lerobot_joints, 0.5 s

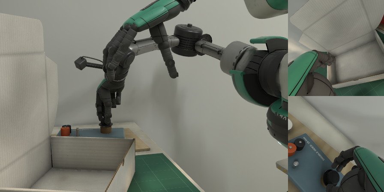R joints 137 56 -121 109 75 -103 124, 516 -333 79, 1 0 -100, 20 -98 0, 35, tips 15 22 124, 23 72 125, 7 72 125, -10 40 66, -21 39 60. L joints 126 36 -75 113 83 -100 75, 463 49 245, -1 0 -100, -100 0 1, 96, tips 15 12 123, 21 -106 124, 4 -106 125, -13 -107 122, -28 -104 102. Torso joints 170. Base. Camera 560 661 296, -16 -98 -15, -99 16 -1
{"right_j1.pos": 136.7, "right_j2.pos": 56.5, "right_j3.pos": -121.4, "right_j4.pos": 109.2, "right_j5.pos": 75.5, "right_j6.pos": -103.2, "right_j7.pos": 123.7, "right_grip.pos": 36, "right_thumb_x.pos": 15.2, "right_thumb_y.pos": 21.8, "right_thumb_z.pos": 124.1, "right_index_x.pos": 23.2, "right_index_y.pos": 71.6, "right_index_z.pos": 124.8, "right_middle_x.pos": 6.7, "right_middle_y.pos": 71.8, "right_middle_z.pos": 124.7, "right_ring_x.pos": -9.8, "right_ring_y.pos": 40.2, "right_ring_z.pos": 66.3, "right_little_x.pos": -21.2, "right_little_y.pos": 38.8, "right_little_z.pos": 59.7, "left_j1.pos": 126.4, "left_j2.pos": 35.9, "left_j3.pos": -75.4, "left_j4.pos": 112.7, "left_j5.pos": 82.8, "left_j6.pos": -100.2, "left_j7.pos": 75.0, "left_grip.pos": 100, "left_thumb_x.pos": 15.1, "left_thumb_y.pos": 12.0, "left_thumb_z.pos": 123.1, "left_index_x.pos": 21.1, "left_index_y.pos": -105.7, "left_index_z.pos": 124.2, "left_middle_x.pos": 4.0, "left_middle_y.pos": -106.3, "left_middle_z.pos": 125.3, "left_ring_x.pos": -12.5, "left_ring_y.pos": -106.9, "left_ring_z.pos": 121.6, "left_little_x.pos": -28.1, "left_little_y.pos": -104.4, "left_little_z.pos": 102.2, "t1.pos": 170.2, "forward.pos": 0.0, "left.pos": 0.0, "turn_left.pos": 0.0}

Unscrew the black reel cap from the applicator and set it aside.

{"right_j1.pos": 132.1, "right_j2.pos": 41.2, "right_j3.pos": -125.1, "right_j4.pos": 82.3, "right_j5.pos": 104.4, "right_j6.pos": -115.3, "right_j7.pos": 164.7, "right_grip.pos": 37, "right_thumb_x.pos": 14.9, "right_thumb_y.pos": 21.5, "right_thumb_z.pos": 124.1, "right_index_x.pos": 23.1, "right_index_y.pos": 71.5, "right_index_z.pos": 124.8, "right_middle_x.pos": 6.7, "right_middle_y.pos": 71.9, "right_middle_z.pos": 124.7, "right_ring_x.pos": -9.8, "right_ring_y.pos": 40.2, "right_ring_z.pos": 65.5, "right_little_x.pos": -21.3, "right_little_y.pos": 39.3, "right_little_z.pos": 59.3, "left_j1.pos": 126.4, "left_j2.pos": 35.9, "left_j3.pos": -75.3, "left_j4.pos": 112.7, "left_j5.pos": 82.9, "left_j6.pos": -100.3, "left_j7.pos": 75.0, "left_grip.pos": 100, "left_thumb_x.pos": 15.1, "left_thumb_y.pos": 12.0, "left_thumb_z.pos": 123.1, "left_index_x.pos": 21.1, "left_index_y.pos": -105.7, "left_index_z.pos": 124.2, "left_middle_x.pos": 4.0, "left_middle_y.pos": -106.3, "left_middle_z.pos": 125.3, "left_ring_x.pos": -12.5, "left_ring_y.pos": -106.9, "left_ring_z.pos": 121.6, "left_little_x.pos": -28.1, "left_little_y.pos": -104.4, "left_little_z.pos": 102.2, "t1.pos": 169.8, "forward.pos": 0.0, "left.pos": 0.0, "turn_left.pos": 0.0}
